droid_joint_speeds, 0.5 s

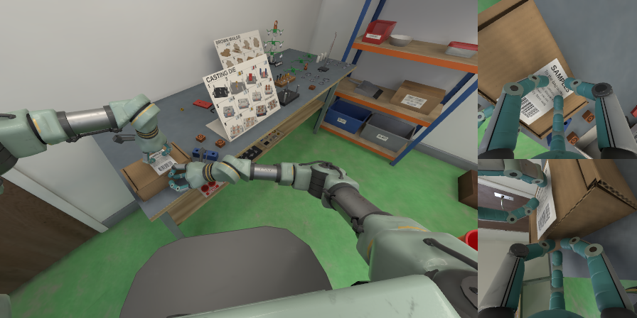R joints 56 17 -82 97 -138 28 14, 496 176 49, 27 88 -39, -30 -31 -90, 12, tips 0 -12 145, 13 7 147, -13 8 147. L joints 94 36 -103 96 -139 98 70, 588 238 89, 28 21 -94, 75 57 35, 31, tips 0 22 146, 22 -11 147, -22 -10 148. Torso joints 326. Base. Head -8 48. Camera 102 -11 559, 66 -9 -74, -14 -99 0

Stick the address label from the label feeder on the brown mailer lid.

[0.00, 0.00, 0.00, 0.00, 0.00, 0.00, 0.00, 0.89, 0.000, -0.007, 0.004, 0.000, 0.000, 0.000, 0.000, 0.000, 0.000, 0.01, -0.02, -0.01, 0.27, -0.08, 0.12, 0.22, 0.75, 0.000, 0.000, 0.000, -0.005, -0.002, -0.001, 0.005, -0.002, -0.002, 0.000, 0.000, 0.000, 0.000, 0.00, 0.00]
